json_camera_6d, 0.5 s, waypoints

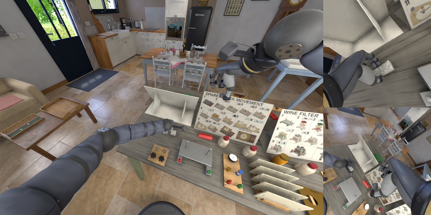R 203 -52 398, 0 73 68, -13 -67 73, 27, tips 16 18 107, 16 76 107, 7 43 74, -10 40 66, -21 39 59. L 63 174 811, 0 73 68, -22 67 -71, 34, tips 15 -23 125, 24 -72 125, 6 -72 125, -10 -40 67, -22 -39 60. Base. Head 0 43. Camera 712, 0 -73 -68
{"right": {"position": [0.203, -0.052, 0.398], "rotation": [-0.991, 0.089, -0.101, -0.134, -0.674, 0.726], "gripper": 0.027, "thumb": [0.016, 0.018, 0.107], "index": [0.016, 0.076, 0.107], "middle": [0.007, 0.043, 0.074], "ring": [-0.010, 0.040, 0.066], "little": [-0.021, 0.039, 0.059]}, "left": {"position": [0.063, 0.174, 0.811], "rotation": [0.976, 0.146, -0.160, -0.216, 0.667, -0.713], "gripper": 0.034, "thumb": [0.015, -0.023, 0.125], "index": [0.024, -0.072, 0.125], "middle": [0.006, -0.072, 0.125], "ring": [-0.010, -0.040, 0.067], "little": [-0.022, -0.039, 0.060]}, "base": [0.000, 0.000, 0.000], "head": [0.000, 0.751]}

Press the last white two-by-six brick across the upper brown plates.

{"right": {"position": [0.202, -0.053, 0.399], "rotation": [-0.991, 0.089, -0.101, -0.135, -0.674, 0.726], "gripper": 0.027, "thumb": [0.016, 0.017, 0.107], "index": [0.016, 0.076, 0.108], "middle": [0.007, 0.043, 0.075], "ring": [-0.010, 0.040, 0.066], "little": [-0.021, 0.040, 0.059]}, "left": {"position": [0.063, 0.180, 0.816], "rotation": [0.977, 0.148, -0.154, -0.213, 0.668, -0.713], "gripper": 0.013, "thumb": [0.016, -0.039, 0.120], "index": [0.023, -0.063, 0.124], "middle": [0.006, -0.063, 0.123], "ring": [-0.010, -0.040, 0.065], "little": [-0.021, -0.039, 0.058]}, "base": [0.000, 0.000, 0.000], "head": [0.002, 0.751]}
